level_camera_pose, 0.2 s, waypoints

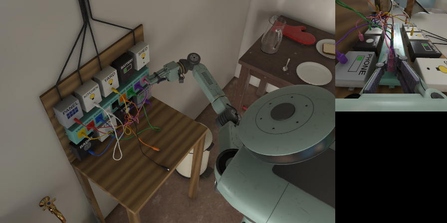R -81 1058 1077, -84 3 -54, -2 -100 -3, 12. Base. Camera 1250, 0 77 64, 100 0 0
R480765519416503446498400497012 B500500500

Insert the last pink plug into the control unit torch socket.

R478765521417502444499400498000
